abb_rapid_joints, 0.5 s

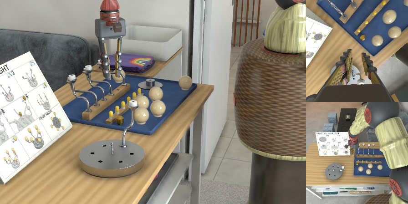R joints -3 26 26 88 3 40 65, 624 45 1074, -2 3 -100, -90 -44 0, 26. Torso joints 411. Base. Camera 436 1673 1602, 3 -93 -36, -100 -3 0
MoveAbsJ [-3.2,25.9,26.5,88.3,3.3,40.3,64.8], vmax, fine, tool0;
g_MoveTo 26.0;
Set_torso [411.1];
Set_base [0.0,0.0,0.0];

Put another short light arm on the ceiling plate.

MoveAbsJ [8.5,34.8,24.8,79.0,1.9,43.8,23.4], vmax, fine, tool0;
Set_base [0.1,0.0,0.0];
